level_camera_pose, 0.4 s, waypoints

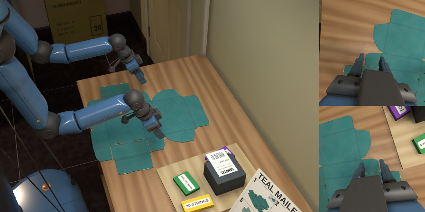R -20 1229 1155, 40 90 16, 23 7 -97, 46. L -102 1231 1490, 42 90 4, 23 -7 -97, 46. Base. Camera 1331, -1 69 73, 100 2 0
R495807539540590516523507403046 L474808622542590504523493403046 B500500500

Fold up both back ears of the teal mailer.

R495816539 L474817622
